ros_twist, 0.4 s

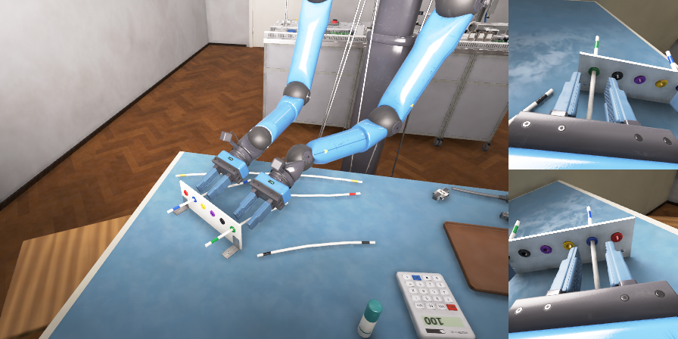R 744 -109 806, 94 -5 -33, -5 -100 0, 36. L 752 43 806, 94 -5 -35, -5 -100 0, 36. Camera 1132 404 1347, -60 -53 -60, -66 75 0

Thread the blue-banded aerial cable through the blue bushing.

right_twist: {linear: {x: -0.018, y: 0.001, z: 0.043}, angular: {x: 0.00, y: 0.00, z: 0.00}}
right_gripper: {position: 0.036}
left_twist: {linear: {x: -0.018, y: 0.002, z: 0.043}, angular: {x: 0.00, y: 0.00, z: 0.00}}
left_gripper: {position: 0.036}
